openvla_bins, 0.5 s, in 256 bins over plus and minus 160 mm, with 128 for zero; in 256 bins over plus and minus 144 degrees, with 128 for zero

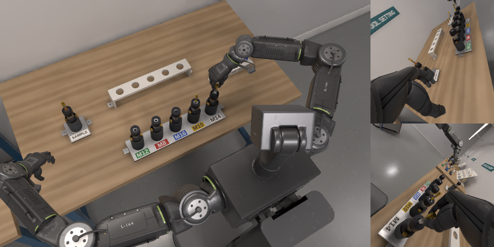R 125 -148 1289, -5 46 89, -87 41 -26, 4, tips 13 28 105, 13 51 106, 6 37 54, -8 36 48, -18 34 44. L -478 158 1110, -5 45 89, -28 85 -45, 51, tips 13 -8 105, 20 -71 105, 5 -71 106, -8 -34 56, -18 -33 50. Base. Camera 1284, 5 -45 -89

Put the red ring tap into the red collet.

135 86 117 128 130 133 52 128 119 127 128 136 127 128 126 130 128 127 131 128 128 129 128 128 128 128 128 128 162 128 128 128 128 128 128 128 128 128 128 128 128 128 128 128 128 128 128
